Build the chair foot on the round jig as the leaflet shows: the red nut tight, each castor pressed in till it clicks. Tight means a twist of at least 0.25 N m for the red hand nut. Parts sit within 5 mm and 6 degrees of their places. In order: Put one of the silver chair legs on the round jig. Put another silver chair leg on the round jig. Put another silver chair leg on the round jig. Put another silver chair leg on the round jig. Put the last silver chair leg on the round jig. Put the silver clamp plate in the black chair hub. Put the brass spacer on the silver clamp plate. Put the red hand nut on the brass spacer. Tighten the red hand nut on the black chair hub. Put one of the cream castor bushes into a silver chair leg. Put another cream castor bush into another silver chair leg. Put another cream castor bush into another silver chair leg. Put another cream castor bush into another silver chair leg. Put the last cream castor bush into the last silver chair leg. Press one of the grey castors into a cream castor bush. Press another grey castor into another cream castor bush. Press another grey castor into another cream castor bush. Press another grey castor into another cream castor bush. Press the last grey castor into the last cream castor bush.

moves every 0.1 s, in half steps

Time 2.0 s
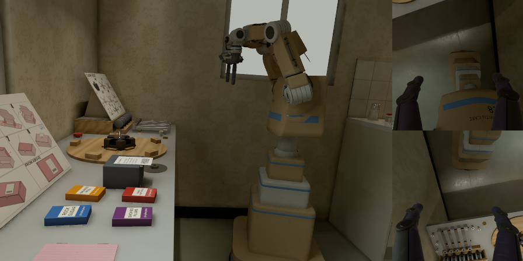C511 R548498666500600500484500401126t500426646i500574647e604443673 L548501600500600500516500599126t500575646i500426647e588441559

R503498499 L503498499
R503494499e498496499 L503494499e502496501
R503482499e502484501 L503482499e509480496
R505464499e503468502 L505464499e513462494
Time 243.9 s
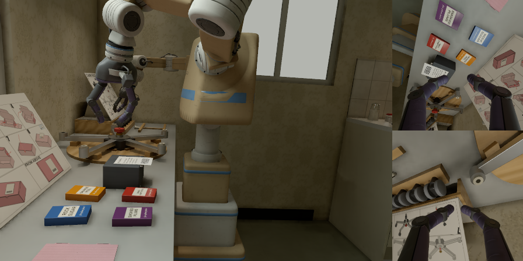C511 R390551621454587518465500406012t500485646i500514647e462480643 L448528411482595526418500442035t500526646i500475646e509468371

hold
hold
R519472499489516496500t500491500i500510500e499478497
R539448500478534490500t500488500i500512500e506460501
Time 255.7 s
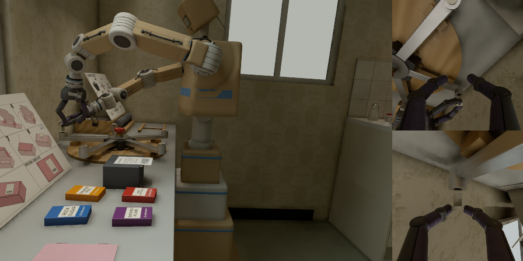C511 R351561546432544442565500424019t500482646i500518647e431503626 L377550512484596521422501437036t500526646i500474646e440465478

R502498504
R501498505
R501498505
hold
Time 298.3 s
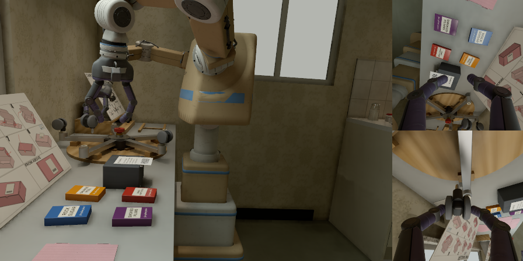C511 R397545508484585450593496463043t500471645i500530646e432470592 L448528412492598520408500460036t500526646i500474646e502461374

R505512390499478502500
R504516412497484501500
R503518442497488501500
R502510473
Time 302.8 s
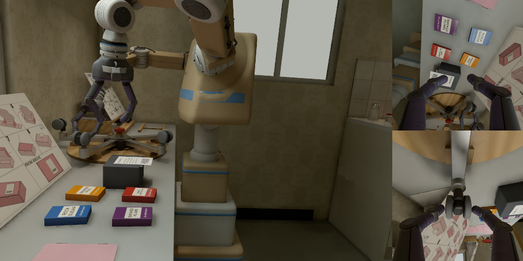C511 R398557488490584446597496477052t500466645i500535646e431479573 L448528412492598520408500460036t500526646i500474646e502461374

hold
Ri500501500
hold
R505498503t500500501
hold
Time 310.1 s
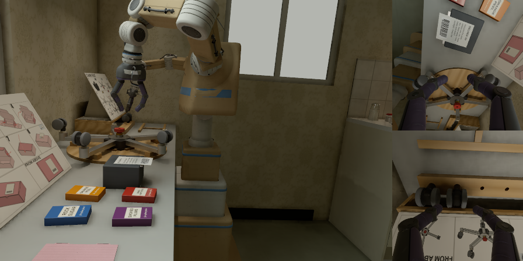C511 R387559693474597498507500400057t500463646i500537646e457475698 L445527468492598520408500460036t500526646i500474646e498461431

R504542500
R502546501
R502536501
R503520499
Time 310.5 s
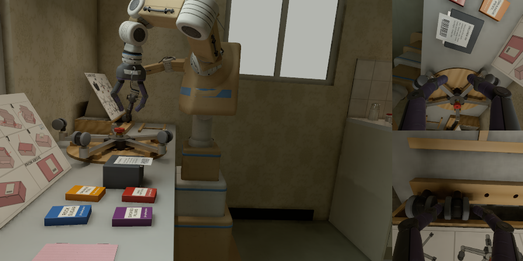C511 R388568693475597498507500400057t500463646i500537646e456479698 L445527468492598520408500460036t500526646i500474646e498461431

hold
hold
Rt500505500i500494500
Ri500490500
Rt500505500i500495500
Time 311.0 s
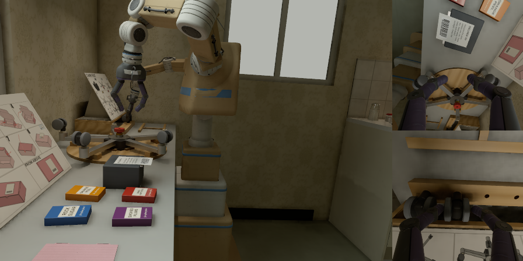C511 R388568693474597498507500400049t500466646i500532647e456479698 L445527468492598520408500460036t500526646i500474646e498461431

Rt500506500i500495500
Rt500514496i500482495
Rt500526491i500463485
Rt500535484i500450473
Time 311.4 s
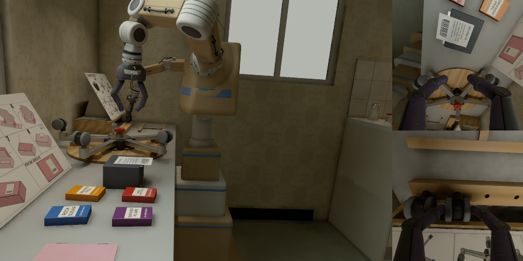C511 R388568693474597498507500400044t500470646i500530646e456479698 L445527468492598520408500460036t500526646i500474646e498461431

Rt500533486i500452475
Rt500533486i500451475
Ri500452475
Rt500532487i500452476
R503490499
R503462499500502500500
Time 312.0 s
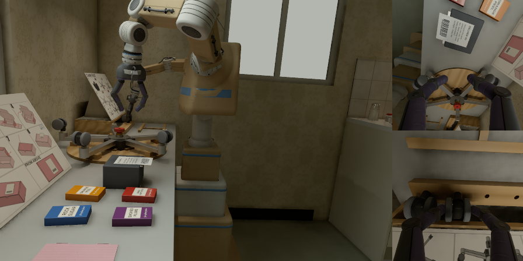C511 R388568693474597498507500400043t500471645i500530646e456479698 L445527468492598520408500460036t500526646i500474646e498461431

R502428492500506500500
R504412461499520502500t500531488i500453477e500458496
R504408424499536502500
R503426394499548502500
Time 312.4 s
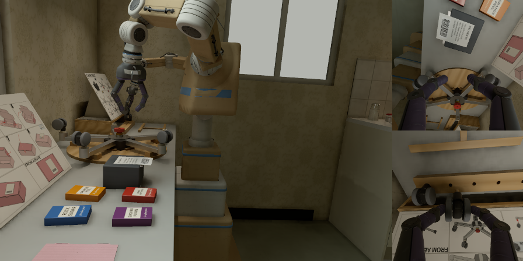C511 R388552686473596501493499400043t500471645i500530646e457472698 L445527468492598520408500460036t500526646i500474646e498461431

R503446375497552501500
R505464367497552501500t500530488i500454477e436454426
R507474363497554501500e431434400
R507482368497554501500e434440386
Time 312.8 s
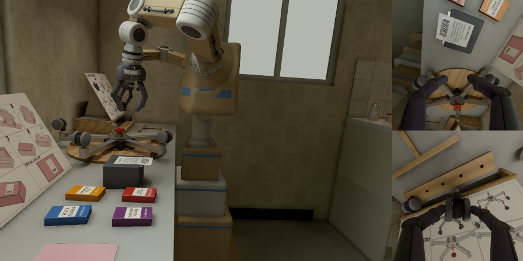C511 R388544659474596510457498410043t500471645i500530646e446462684 L445528468492598520408500460036t500526646i500474646e498461431

R506486365497554501500e438454372
R506494365499554502500e445468358
R506500365499554502500e457478346
R505508371499552502500e469496349
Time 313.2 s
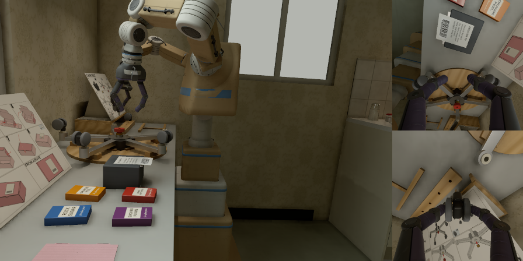C511 R389543631479596519425497433043t500471645i500530646e434454655 L445528468492598520408500460036t500526646i500474646e498461431

R505514378498550503500e477520355
R506526405498540503500e487534386
R505530438499528502500
R504520470499514502500
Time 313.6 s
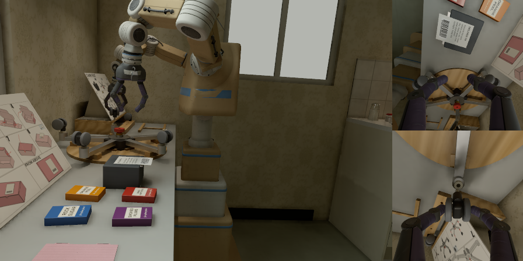C511 R390548610485596525409496459043t500471645i500530646e431459631 L445528468492598520408500460036t500526646i500474646e498461431

R502504492499504502500
hold
hold
R502498501
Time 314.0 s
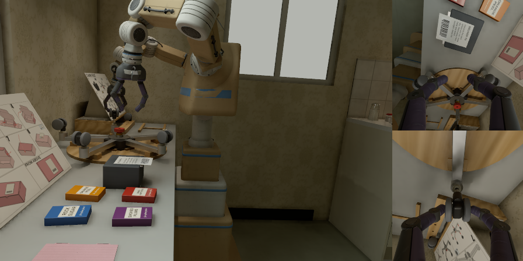C511 R390549609484596525408496460043t500471645i500530646e431460630 L445527468492598520408500460036t500526646i500474646e498461431

hold
R503500502
R503502502503500502500
R503504502
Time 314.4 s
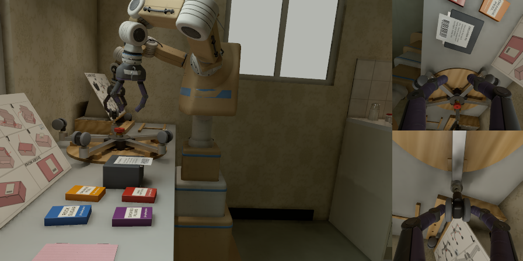C511 R390550608484595526408495460043t500471645i500530646e431460629 L445528468492598520408500460036t500526646i500474646e498461431

hold
hold
hold
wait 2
R503498506
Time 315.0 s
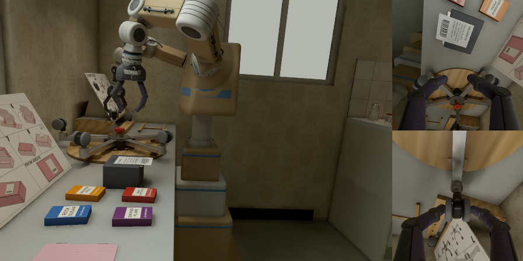C511 R390550609484595527408495460043t500471645i500530646e431461628 L445528468492598520408500460036t500526646i500474646e498461431

hold
Rt500531488i500453476
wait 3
R503500502
R503506502
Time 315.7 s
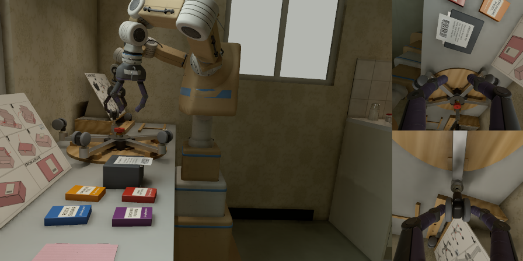C511 R390551609484595527408495460043t500471645i500530646e431461629 L445528468492598520408500460036t500526646i500474646e498461431

R503512502
R501508503
hold
R503498502
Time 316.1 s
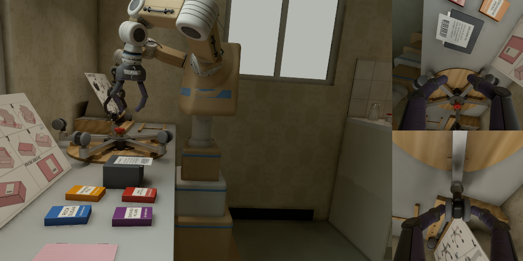C511 R390552609484595527408495460043t500471645i500530646e431462629 L445528468492598520408500460036t500526646i500474646e498461431

hold
R503500502
R502510504
R502522504
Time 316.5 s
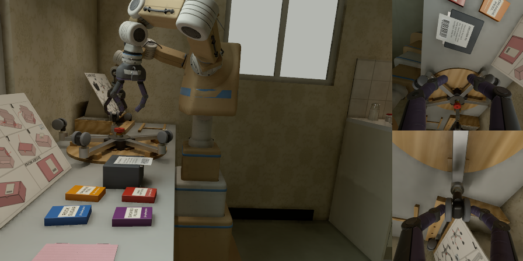C511 R390554609484595527408496460043t500471645i500530646e431463629 L445528468492598520408500460036t500526646i500474646e498461431

R502526504
R503526502
R503522502t500530488i500454477
R502524501t500532487
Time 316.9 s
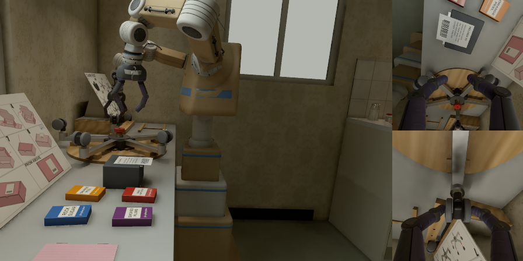C511 R390557609483595527408495461043t500471645i500531646e430466628 L445528468492598520408500460036t500526646i500474646e498461431

R501524503t500532486i500452476
R503520502t500533486i500451475
R503508502t500534486i500450475
R503498502
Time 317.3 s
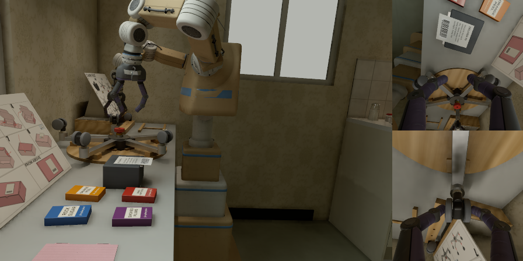C511 R390557609484595527408495460043t500471645i500530646e430466628 L445528468492598520408500460036t500526646i500474646e498461431

R503492502
R503488502
R503488502
hold
